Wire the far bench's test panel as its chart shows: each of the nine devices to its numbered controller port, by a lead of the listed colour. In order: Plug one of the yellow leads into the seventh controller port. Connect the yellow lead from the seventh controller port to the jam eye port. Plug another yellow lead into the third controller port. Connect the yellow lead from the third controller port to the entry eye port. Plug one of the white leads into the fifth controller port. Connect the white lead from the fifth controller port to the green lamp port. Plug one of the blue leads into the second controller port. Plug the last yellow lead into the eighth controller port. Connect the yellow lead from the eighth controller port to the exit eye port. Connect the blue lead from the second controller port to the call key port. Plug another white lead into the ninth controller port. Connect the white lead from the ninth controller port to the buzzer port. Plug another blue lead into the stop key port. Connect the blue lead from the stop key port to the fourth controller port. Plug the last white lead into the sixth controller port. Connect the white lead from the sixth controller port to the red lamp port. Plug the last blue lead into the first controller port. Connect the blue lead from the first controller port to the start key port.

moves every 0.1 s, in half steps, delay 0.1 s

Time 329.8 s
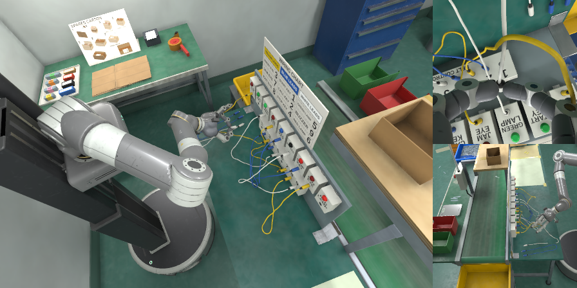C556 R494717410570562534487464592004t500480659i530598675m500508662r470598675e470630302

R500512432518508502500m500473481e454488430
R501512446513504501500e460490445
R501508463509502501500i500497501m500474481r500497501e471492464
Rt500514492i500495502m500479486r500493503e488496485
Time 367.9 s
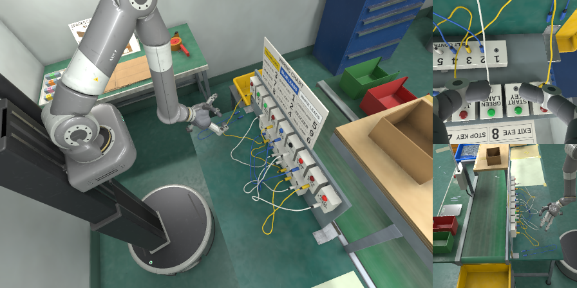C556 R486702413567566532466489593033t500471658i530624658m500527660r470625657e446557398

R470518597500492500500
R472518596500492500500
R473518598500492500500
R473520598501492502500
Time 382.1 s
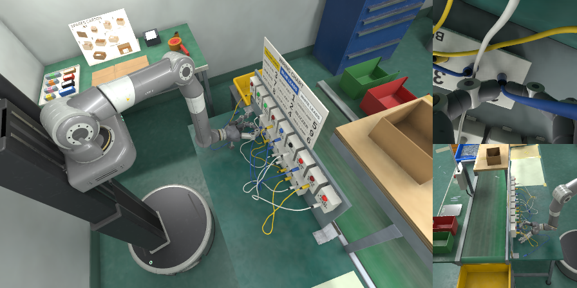C556 R527739423594519528468531589004t500482660i530608670m500510662r470602673e453628415

R494500500m500509499r500516489
R483498496499500503500i500509492r500512490
R475492490498506511500i500508493
R469486486500512522500m500501500
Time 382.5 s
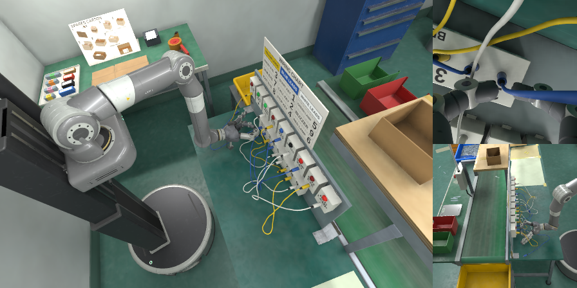C556 R525739423594521527467531589015t500480658i530620661m500518660r470622660e453627416

R466482483499516526500m500499500r500505496
R461482481500520528500m500499500r500505496
R459482477502522529500e507416491
R457482476502522529500r500503497e509420484
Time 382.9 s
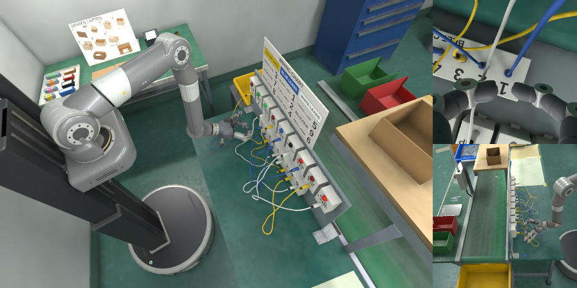C556 R517735419591539515474525593015t500479658i530625657m500518660r470623659e453612417

R453478473505522526500e504424483
R446472471507520525500e503426480
R443468473510516522500e502430478
R441468475511510517500e500438478
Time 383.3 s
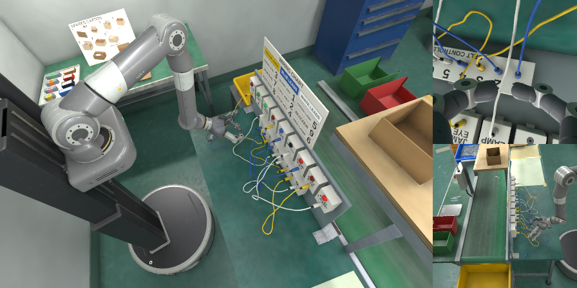C556 R505730412583556505484516597015t500479658i530625657m500518660r470624657e454595413

R439468485510504515500e495446482
R438468500509498514500e492452486
R443472507508494510500e490462491
R452476510507494506500e492472495
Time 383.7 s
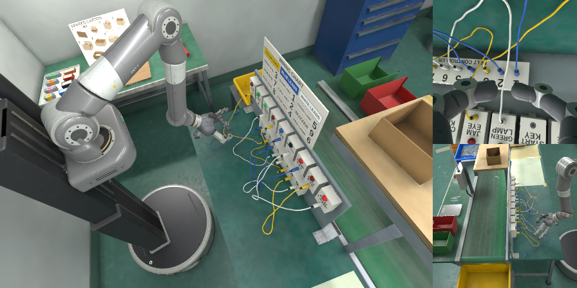C556 R492723410576564508484506599015t500479658i530625657m500518660r470625657e454582409

R472486506e495484498
R492496501503500501500e497496499
hold
hold
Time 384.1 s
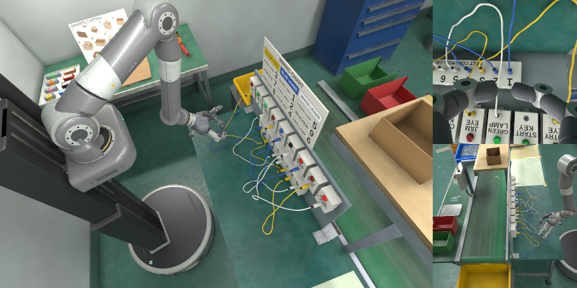C556 R486721411575565512482503598015t500479658i530625657m500518660r470625657e452579408

R491500527503494501500t500496500m500504500
R481500556503486503500t500491500m500510500
R473500576506482504500m500509500e489496511
R469500589508478503500e491496510
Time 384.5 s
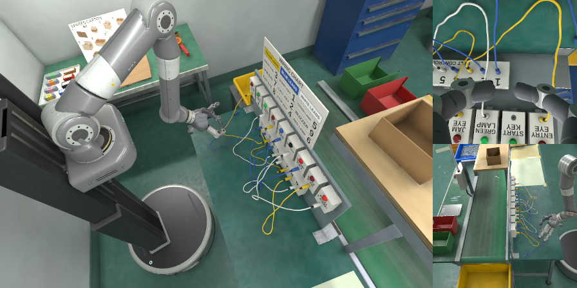C556 R484721420573566518475501597025t500475658i530625657m500523660r470625657e451578410

R469500593508478505500e487498511
R470500595508476505500e488498509
R473504598510476505500e493506509
R479514598510476505500e496516512
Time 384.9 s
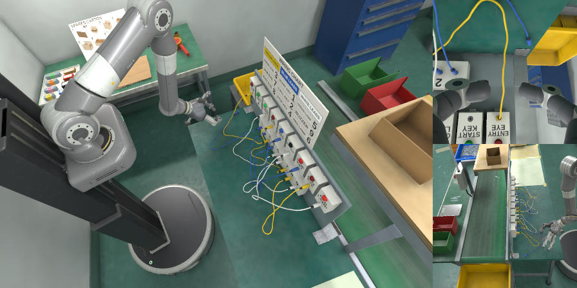C556 R477721441566567534459494591033t500470658i530625657m500527660r470625657e448578412

R500530590508476503500e509532507
R520550580503478503500e517548506
R539564564503482503500e525562503
R551572549503484501500e528572500
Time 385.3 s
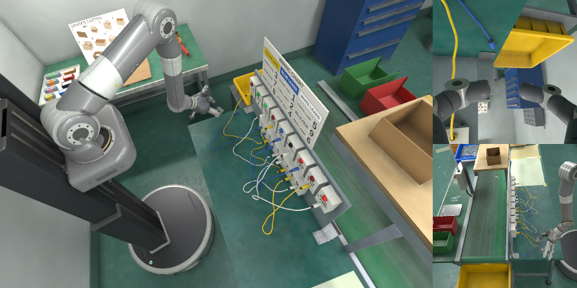C556 R478730461558566547445489583034t500470658i530625657m500527660r470625657e448585415

R557574532501490502500e529572493
R556568519501496502500
R547554510
R534540504
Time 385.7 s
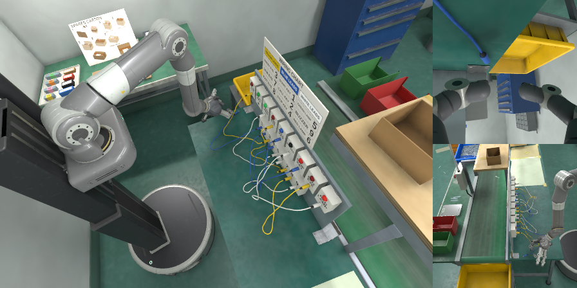C556 R489745469555566551440489579034t500470658i530625657m500527660r470625657e453600415

R520520501
R507506497
hold
hold
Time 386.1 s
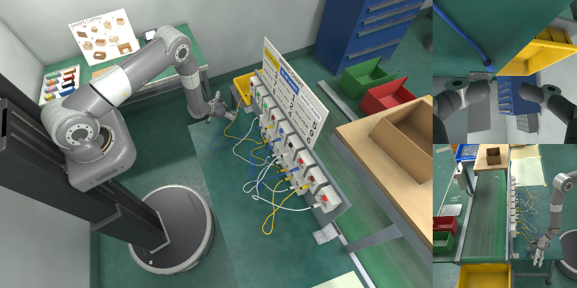C556 R493749469555566551440488579034t500470658i530625657m500527660r470625657e455606415

R518518491500492500500t500506500m500496500
R536536482500486500500t500507500m500495500
R533542485500484500500m500495500
R523538498500484500500m500495500
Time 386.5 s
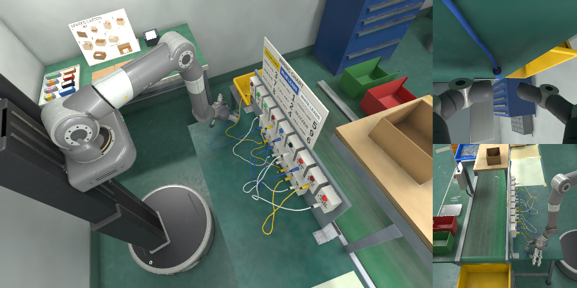C556 R498754467551566554435489575026t500475658i530625657m500524660r470625657e458610412

R510526505500490500500t500502500m500495500
R505514502t500502500m500495500
Rt500502500m500495500
Rt500502501m500495500
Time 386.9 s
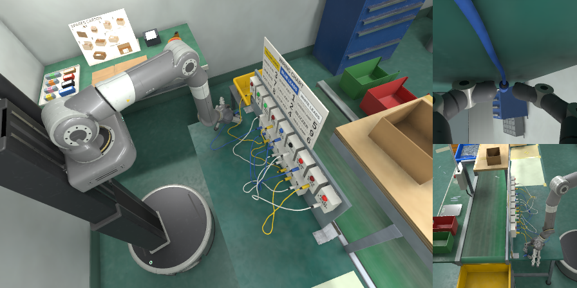C556 R500759467548566558430489571017t500478657i530625657m500518660r470625657e460616410

Rt500503501m500495500
Rt500503501m500495500
Rt500504501m500495500
Rt500504500m500495500
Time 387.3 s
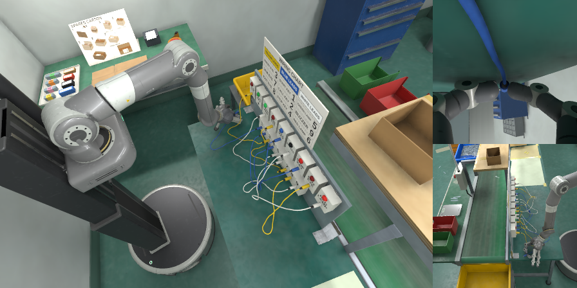C556 R500759467548566557430489571009t500481658i530625657m500513660r470625657e460616410

Rt500504500m500495500
Rt500500499m500498499
R496496500t500507496i500496503m500488493r500496503
R495486498t500514492i500493506m500478485r500493506
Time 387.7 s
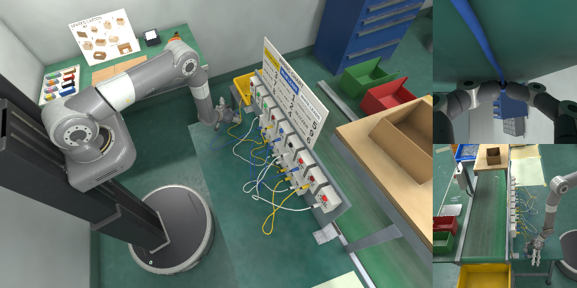C556 R500758467548566557430489571005t500482658i530625657m500511661r470625657e460616410

R491474499t500516490i500493506m500475482r500493506
R483464500t500514492i500492506m500479486r500492506e501464497
R467458502t500511494i500492506m500484491r500492506
R460458502i500492506m500483490r500492506
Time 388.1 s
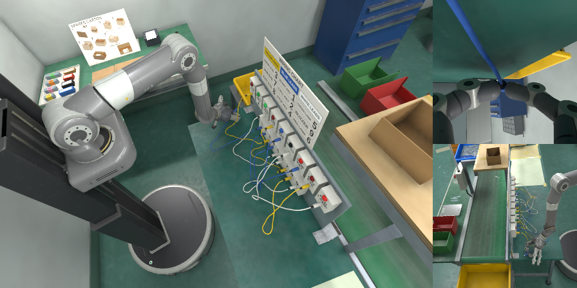C556 R497752467548566557431489571005t500482659i530616664m500510661r470616664e460610410

R473472502t500513492i500492505m500481488r500492505
Rt500515491i500492505m500478486r500492505
Ri500492505m500479486r500492505
Rt500511494i500492505m500484491r500492505
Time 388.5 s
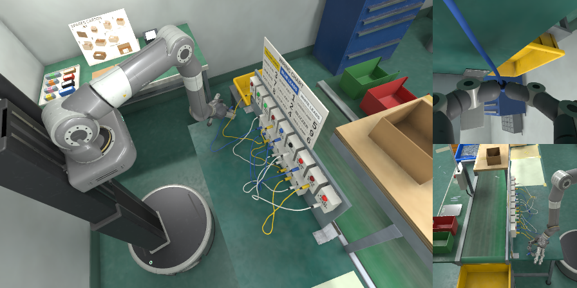C556 R492747467548566557430489571004t500482659i530607670m500510661r470606670e458604411

Ri500492504r500492504
R495496498i500493503r500494503
R478480491503502497500i500495502r500496502
R458462484506506493500i500496502r500496502
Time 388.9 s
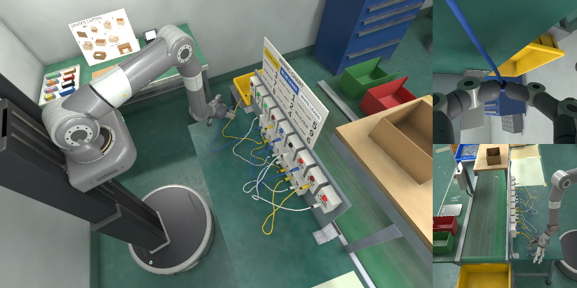C556 R491747467548566558431489571004t500482659i530597675m500510661r470598675e458604411

R443446474507510491500t500512493m500483489r500497501
R440436467508514488500t500514492m500480487
R453430454508518486500t500515491m500477485e496470500
R467428442507520485500t500517489m500475483e503470492
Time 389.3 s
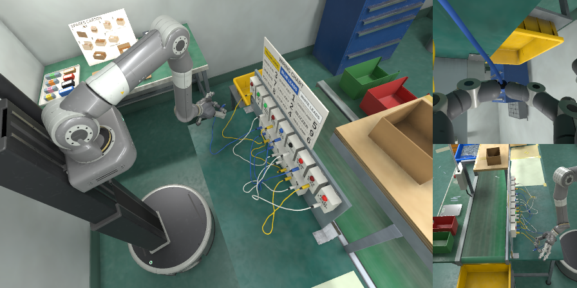C556 R481736462556560557435489575004t500482659i530594677m500510661r470594676e456597412

R485428433506522487500t500519487m500473480e507470485
R502434426505526490500t500520486m500470478
R525440424501526491500
R542448424499526496500
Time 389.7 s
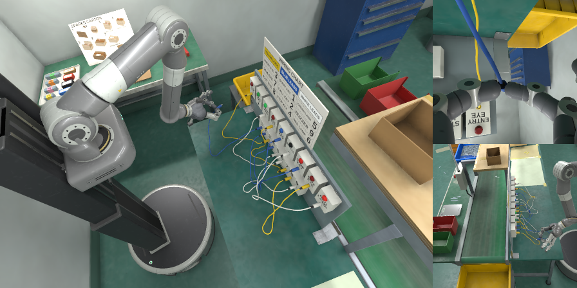C556 R478718445571553547450491586004t500482660i530594677m500510661r470594676e457589409

R559458429497524499500m500471478e514452458
R572468436497518503500e515450449
R587480459493506511500t500519487m500473480r500499500e512440442
R596490483491496516500t500516489i500499500m500477484e508442441
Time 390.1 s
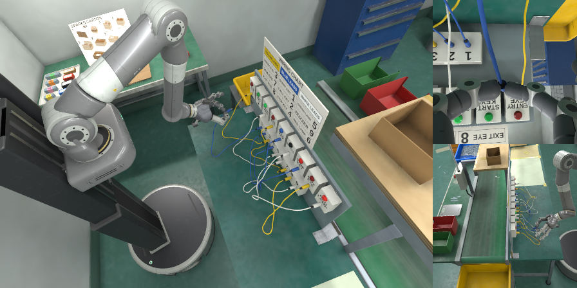C556 R492710430576555535463492593004t500482660i530594677m500510661r470594676e460578400

R594496501493496515500t500515490m500479486r500499501e503456456
R581500512495498515500t500516489m500477484e499474475
R561500515495502510500t500518488i500501500m500474482e498486490
R542498514498506505500t500520486m500472479r500500499
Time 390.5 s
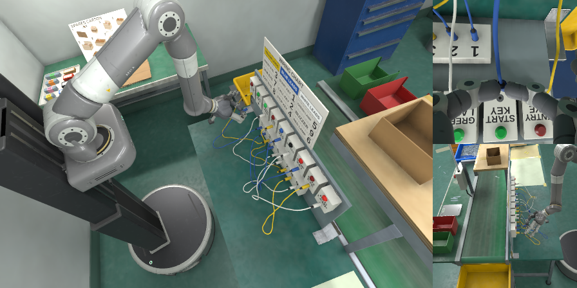C556 R511710431569564534462493592004t500482660i530593677m500510661r470594677e461569390

R520498507m500471478r500501499
R505500502t500519487m500473481r500501499
Rt500516489i500497501m500478485r500498501
Rt500512492i500496501m500483489r500495502
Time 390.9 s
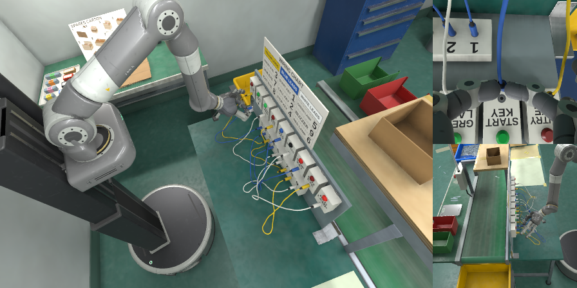C556 R515710432569565532464493593004t500482660i530594677m500510661r470594676e460568391

Rt500511493i500497501m500485491r500497501
Ri500501500r500501500
Ri500502499
hold
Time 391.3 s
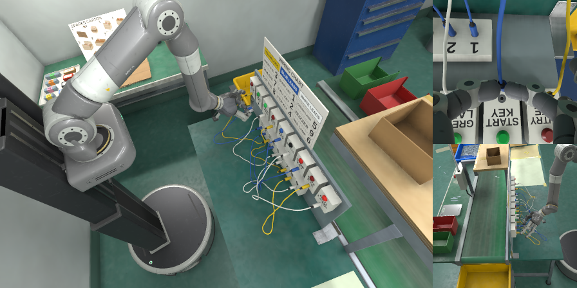C556 R515710432569565532464493593004t500482660i530592678m500510661r470592677e461568391

hold
Ri500502499r500501499
R500498500
hold
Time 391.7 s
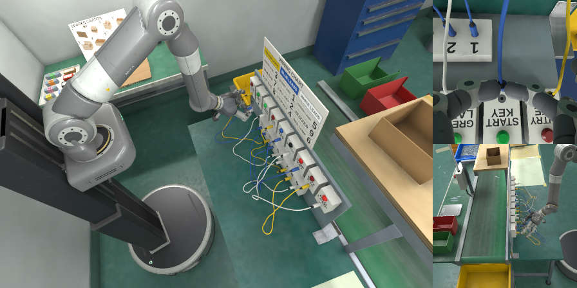C556 R515710432569565532464493593004t500482660i530593677m500510661r470593677e461568391

hold
hold
R513488501501500502500
R525478503499498503500
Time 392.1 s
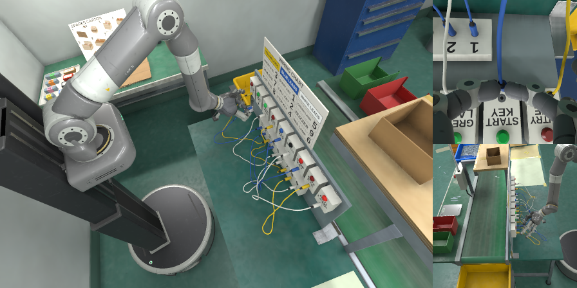C556 R515710432569565532464493593004t500482660i530594676m500510661r470594676e460568391

R527482505t500512492m500483490
R522490507t500511493m500485491
R515496505
R510500505
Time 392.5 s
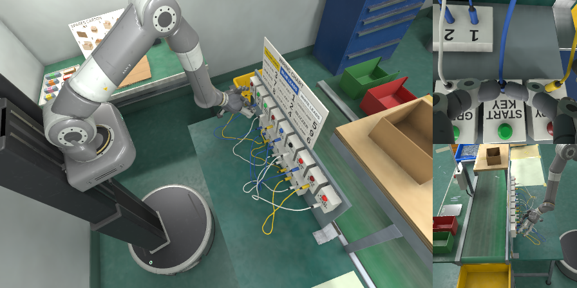C556 R521706433568566532463493593004t500482660i530594676m500510662r470594676e460565389

R508500503
R508498503501500497500
R505500502505502485500t500513492m500482489
R505502502511504472500t500515490m500479486
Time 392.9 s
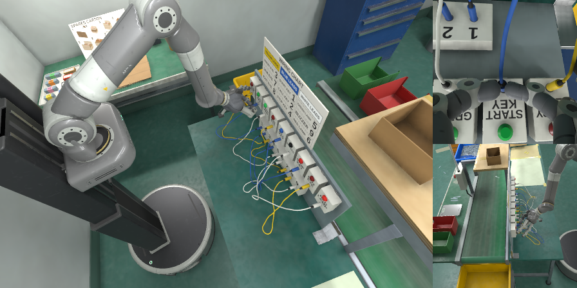C556 R522706434569565532463493593004t500482660i530594676m500510661r470594676e460566389

R503504503513504467500t500516489m500477484e526560512
R501500504513504467500t500518488m500474481
R501500504513504465500t500520487m500471479
R502502506513504465500t500521486m500470478
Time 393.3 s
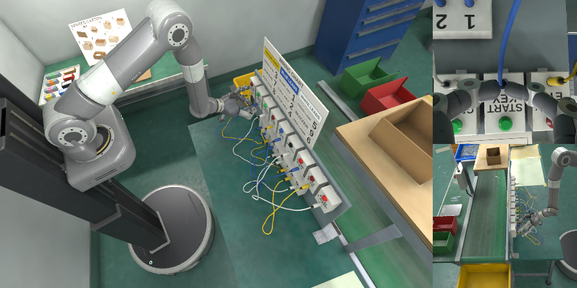C556 R522706434581547534465493593004t500482660i530594676m500510661r470594676e464577392

R502502506513504465500
R504502505511504468500
R506502504507502478500
R510498505
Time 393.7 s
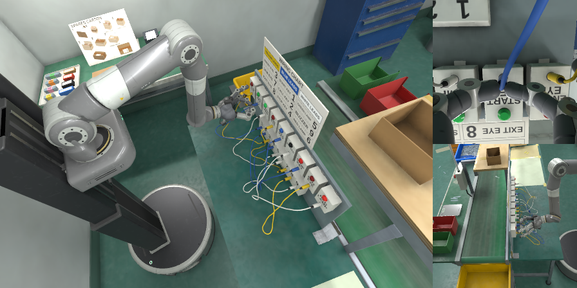C556 R522707435591521535466493594004t500482660i530594676m500510661r470594676e468593396

R515496507
R519498506
R522498507
R524498508
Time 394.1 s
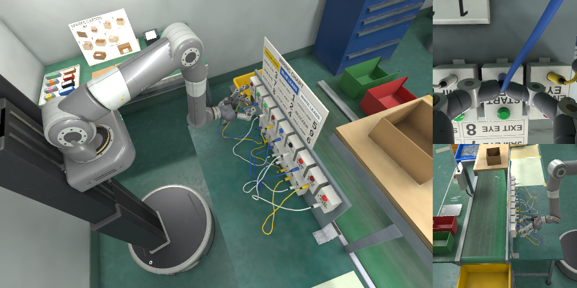C556 R522706435592519535466493594004t500483660i530594676m500510661r470594676e468596396

hold
hold
R512498504
R507498502e505502492
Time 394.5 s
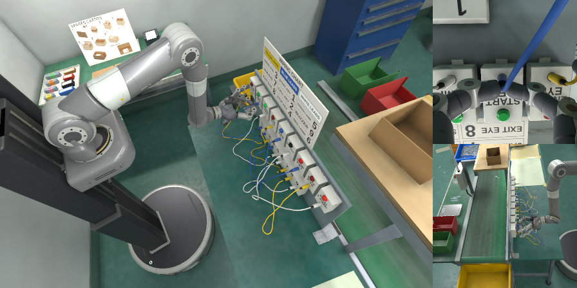C556 R523706435592519535466493594004t500483659i530594676m500510661r470594676e468596396

R504498500e505502492
R502498499
hold
R502498499
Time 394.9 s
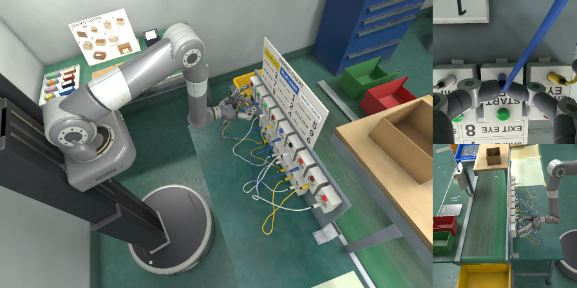C556 R523706435592519535466493594004t500483660i530594676m500510662r470594676e468596395

hold
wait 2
R504500500t500518488i500503499m500473480r500503499
R506500500t500506495i500514493m500490490r500515493
R506498500t500493499i500519489m500510497r500521488
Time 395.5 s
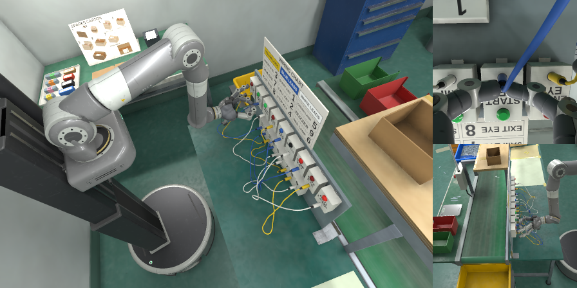C556 R523706435592519535466493594004t500483660i530596676m500510662r470596676e468596395

R504496500499500503500t500488498i500521487m500517498r500521487
R493494498495500515500t500485500i500518487m500519500r500516489
R481492494489500528500t500490500i500512491m500513501r500512490
R470486488487500535500t500496500i500507494m500505500r500507494
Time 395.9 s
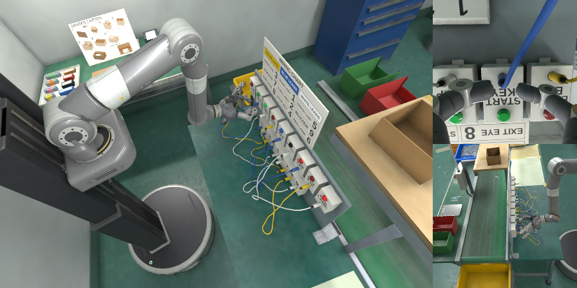C556 R523706435590527534466493594030t500472658i530619661m500526660r470619662e468592395

R460484485487500535500m500500501
R454488485490500525500m500499500
R449490483493500515500i500501499
R437490481496500512500e488462490
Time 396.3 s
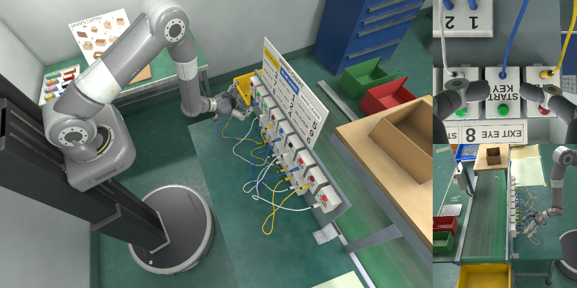C556 R513703432582547532467494594034t500470658i530624657m500528660r470625657e462574394

R425488477497500514500
R418486471495500515500
R417484472492500514500
R425486477494500513500e476464498
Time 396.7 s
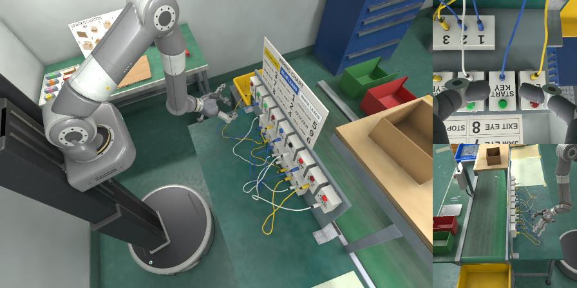C556 R496700426577557530467494594034t500470658i530624657m500528660r470625657e458565392

R436490479496502512500e483472494
R452492482497502508500
R466494489498500505500
R483498496
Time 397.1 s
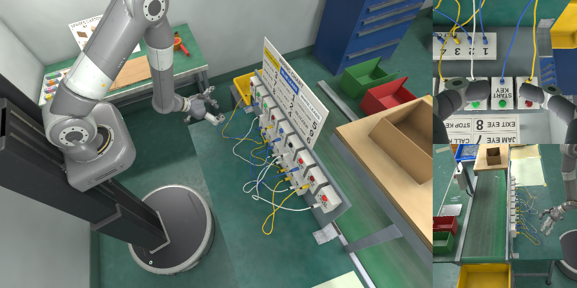C556 R483698422572563528468495595034t500470658i530625657m500528660r470625657e453559392

hold
R502500499
hold
hold
